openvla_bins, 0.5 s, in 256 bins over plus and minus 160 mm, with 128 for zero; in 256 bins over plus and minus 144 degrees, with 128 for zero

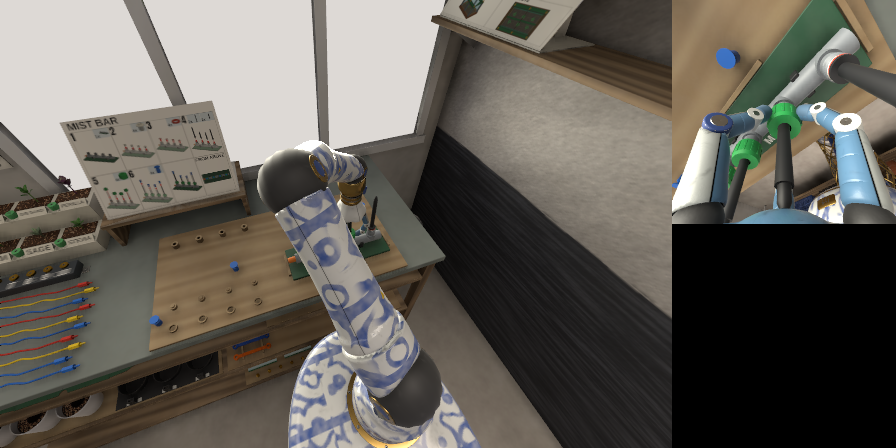R 43 28 855, 1 66 75, 54 63 -56, 33, tips 0 -24 146, 21 12 146, -22 12 146. Base. Camera 1515, 0 -66 -75

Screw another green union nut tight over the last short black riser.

128 128 128 128 132 133 73 128 119 130 138 133 131 118 134 131 128 128 128
